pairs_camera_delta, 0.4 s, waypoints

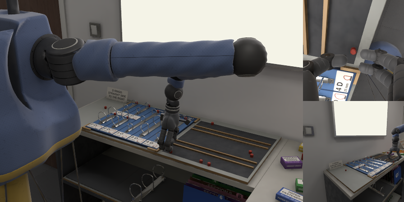R 78 203 1613, -5 92 39, -41 34 -85, 23, tips 0 -23 158, 15 22 160, -15 22 160. Base. Camera 1599, -1 -93 -36

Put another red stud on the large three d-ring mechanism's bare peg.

position x=+0 y=+15 z=+6 rotation rx=+0.0 ry=+0.1 rz=+0.0 grip=-12 thumb thumb_x=+0 thumb_y=+6 thumb_z=+0 index index_x=+0 index_y=-8 index_z=+0 middle middle_x=+0 middle_y=-8 middle_z=+0 | base forward=+0 left=+0 turn_left=+0.0
